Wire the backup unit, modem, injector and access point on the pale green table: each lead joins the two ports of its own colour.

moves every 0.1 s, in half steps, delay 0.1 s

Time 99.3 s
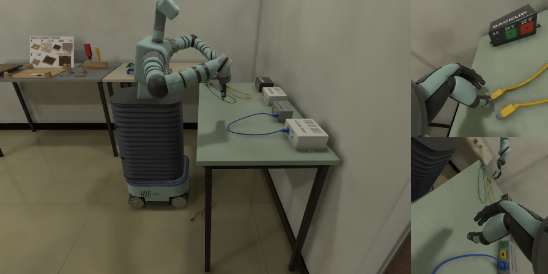C530 R522600528510599499513500599026t513520605i520559605m506559605e451572480 L540624680515597479419500442025t513479605i520442605m505442605e474563737

L505524490
L500518494
L498514498
L498510500
L498504502
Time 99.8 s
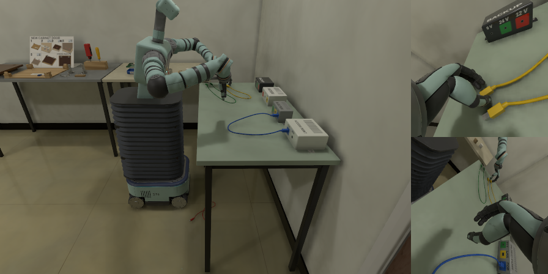C530 R522600528510599499513500599026t513520605i520559605m506559605e451572480 L541631678515597479419499441025t513479605i520442605m505442605e478568734

L498500502
hold
Lt500497500i500503500m500503500
Lt500495500i500505500m500505500
Lt500495500i500505500m500505500
L498498500t500495500i500505500m500505500
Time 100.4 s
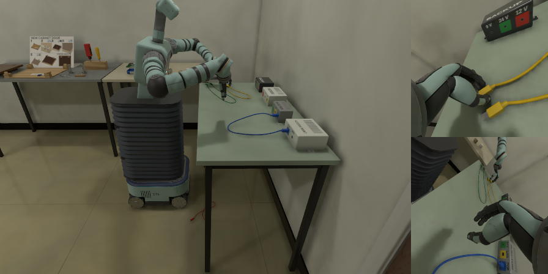C530 R522600528510599499513500599026t513520605i520559605m506559605e451572480 L541632678515597479419500441019t513476605i520445605m505446605e478569734

Lt500495500i500505500m500505500
Lt500495500i500505500m500505500
Lt500497500i500506500m500505500
Lt500497499i500502499m500502499
Lt501490497i499504498m500504498
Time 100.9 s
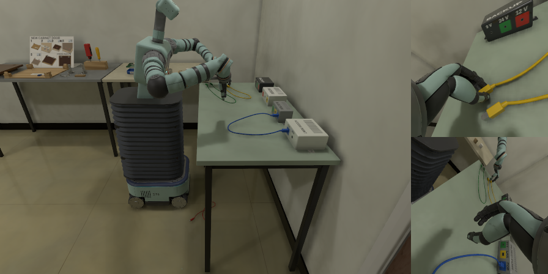C530 R522600528510599499513500599026t513520605i520559605m506559605e451572480 L541632678515597479419500441010t513473605i520451606m505450606e478569734

Lt501483494i499506497m500506496
Lt502482493i499507497m499507496
Li499508497m499508496
Lt501486495i499507498m499507497
Lt501489496i499506498m500506498
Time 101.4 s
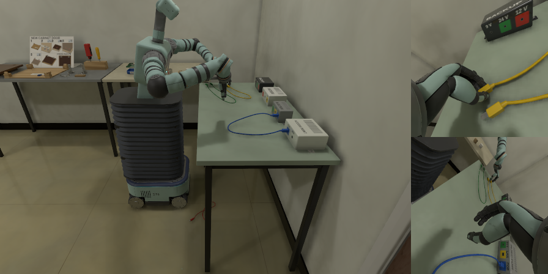C530 R522600528510599499513500599026t513520605i520559605m506559605e451572480 L541632678515597479419500441008t513471604i520451605m505450605e478569734

hold
R496496502t499499500
R497498514494494498500 L498488500
R496500530484488497500 L498476500
R493500558472478494500 L498458498
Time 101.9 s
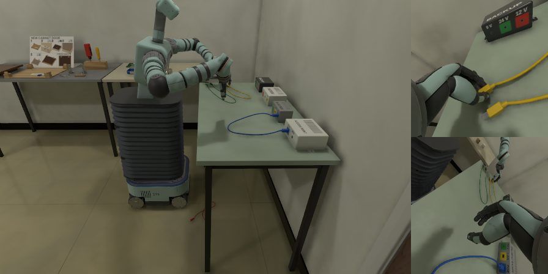C530 R522601530511599496510503599027t513520605i520559605m506559605e452572481 L541631677515597479419500441009t513472604i520451605m505451605e478568734

R491504585461466488500 L498444492498504502500
R488506601455458484500 L497442476493516510500
R488506609455454481500 L495448454489526517500
R488504609459452476500e614518570 L492462430487538525500t501487496
R486506607462450474500e609518582 L491476412486546531500t502485495i499507498m499507497
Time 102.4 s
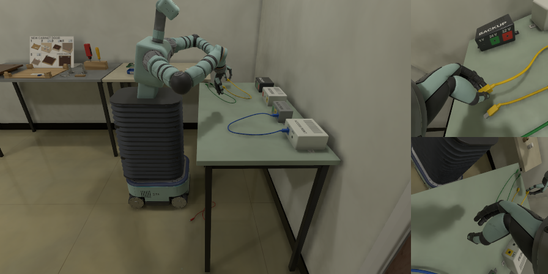C530 R520603554532588465478543588027t512520605i520559605m506559605e473571489 L540618669502596472412489454009t513472604i520451605m505451605e478561734

R486508607468450472500e599514591 L491486404488550533500t502484495i498508498m499508497
R486508605472448472500e587510595 L491488402492552531500t502483494i498508497m499508496
R486508603478446473500e572514598 L490488400495552526500
R486506601482446473500e558522599 L488490398499552522500
R486508599487446475500e543532596 L486490397501552518500
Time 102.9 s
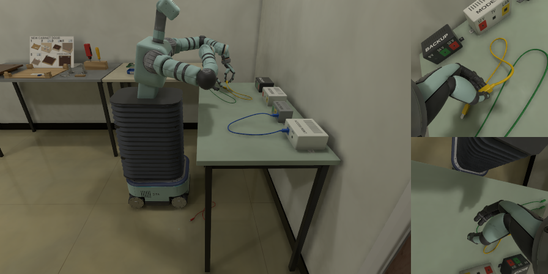C530 R519605584570564468458573555027t512520605i520559605m506559605e499574514 L536614643461589475408460500008t513471604i520451605m505451605e492562721

R487508597491446476500e531542588 L486490399501550514500
R489506591495450478500e516550579 L487490407500546508500t500488496i499506498m500505498
R491506581497454482500e506554566 L487492417500542506500
R491504559497466486500e496546544 L491492440500530504500
R494502534500480492500 L492494464500518502500
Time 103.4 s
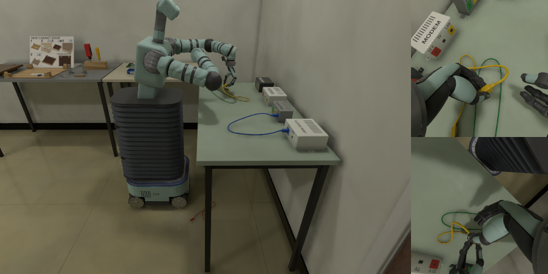C530 R517607610589546502456585527027t512520605i520559605m506559605e508583538 L533613618445584497422450538008t513471604i519450605m505451605e506565698

R497498516500490496500 L495496484500508500500
L498498496
hold
hold
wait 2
R504502500502500500500
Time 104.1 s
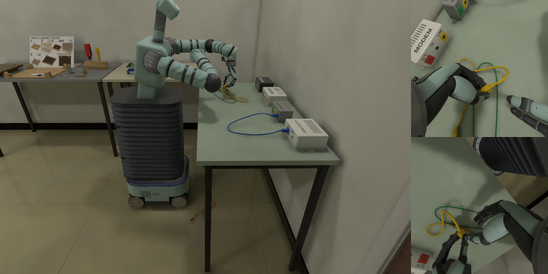C530 R517607613590543507456587524027t512520605i520559605m506559605e507587542 L533612615445583500424450542008t513471604i519450605m505451605e507565693

R512506499
R522512499502498498500
R530516500502496498500
R532516500
R528514500500498498500
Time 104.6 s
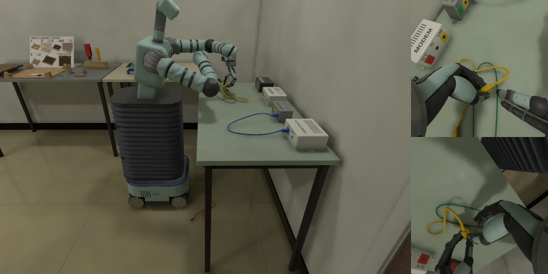C530 R522610613590543509456587525027t512520605i520559605m506559605e504594540 L533612615445583500424450542008t513471604i519450605m505451605e507565693

R524512501e486532499
R518508501 Lt499488496
R512504501
R506500502
hold
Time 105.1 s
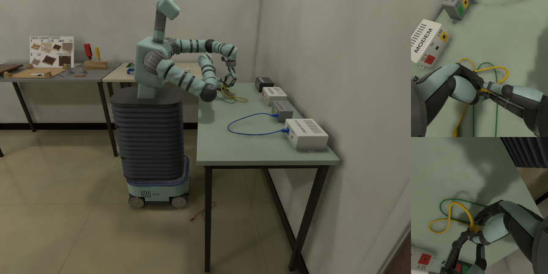C530 R529614613590542510457587524027t512520605i520559605m506559605e502599539 L533612615445583500424450542008t513471604i519450605m505451605e507565693

R498496500
Rt500504500i500498500m500497500
Rt500506500i500496500m500494500
Rt500506500i500496500
Rt500505500i500496500m500494500
Rt500501500i500496500m500494500
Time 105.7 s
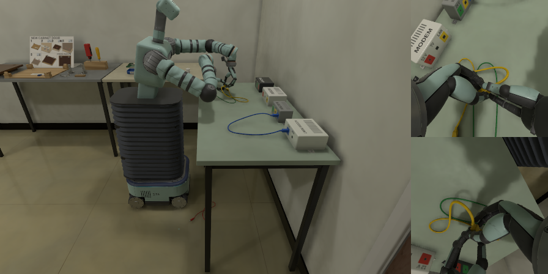C530 R529614613590542510457587524019t513524605i520556605m506555606e502600540 L533612615445583500424450542008t513471604i519450605m505451605e507565693

Ri500496500m500494499
Ri500496500m500494499
Ri500495500m500499499
Ri500495500
Ri500495500
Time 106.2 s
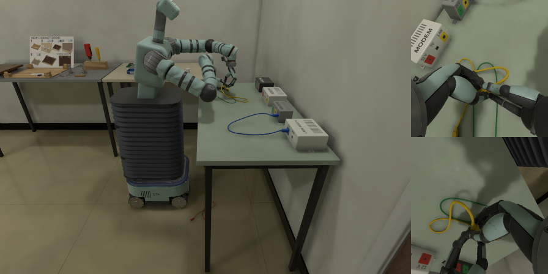C530 R529614613590542510457587524013t512524605i520550605m506549605e502600540 L533612615445583500424450542008t513471604i519450605m505451605e507565693

Rt501506499i500499500m500498500
Rt501512496i499497498m499495498
Rt502518494i498494497m499493497
Rt502519494i498492497m499492497
Rt501517495m500492497
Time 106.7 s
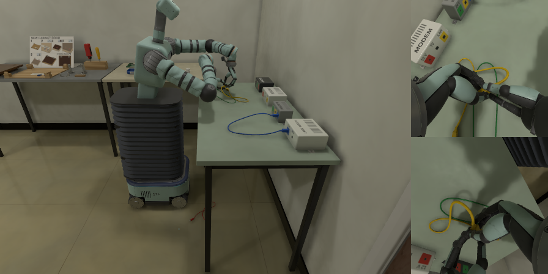C530 R529614613590542510457587524011t513526604i520549605m505548605e502600540 L532612615445583500424450542008t513471604i519450605m505451605e507565693

Ri499492497
hold
hold
Lt500494498i500504499m500503499
Lt501500500i500500501m500501500
